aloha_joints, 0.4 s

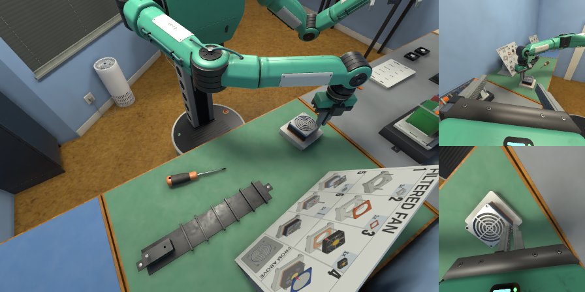R joints 85 -6 -89 54 -94 88 -90, 666 128 81, -1 1 -100, 49 87 0, 7. L joints 23 46 28 99 -70 89 -53, 541 466 324, 52 -83 -18, -85 -48 -23, 110. Torso joints 616. Base. Camera 884 -405 630, -49 27 -83, 53 85 -4
[0.407, 0.806, 0.497, 1.736, -1.218, 1.561, -0.930, 1.00, 1.488, -0.107, -1.556, 0.949, -1.642, 1.538, -1.578, 0.07, 0.616, 0.000, 0.000, 0.000]

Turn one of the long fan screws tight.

[0.407, 0.806, 0.497, 1.737, -1.218, 1.561, -0.930, 1.00, 1.484, -0.105, -1.547, 0.956, -1.657, 1.544, -0.579, 0.00, 0.616, 0.000, 0.000, 0.000]
